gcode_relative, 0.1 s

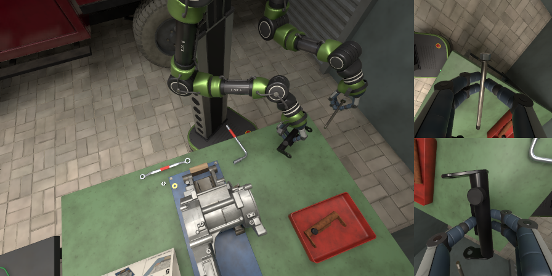R 430 -119 942, 25 -1 -97, -97 4 -25, 21, tips 0 -19 144, 12 19 146, -12 19 146. L 512 129 952, 14 0 -99, 99 1 14, 4, tips 0 10 143, 12 -11 145, -12 -10 145. Base. Camera 438 -588 1682, -32 30 -90, 75 66 -5

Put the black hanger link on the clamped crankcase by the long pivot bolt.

T1 G91 G1 X-0.7 Y0.2 Z0.4 A0.1 B-0.2 C0.4 S6.2
T2 G91 G1 X0.0 Y0.0 Z0.0 A0.0 B0.0 C0.0 S0.0
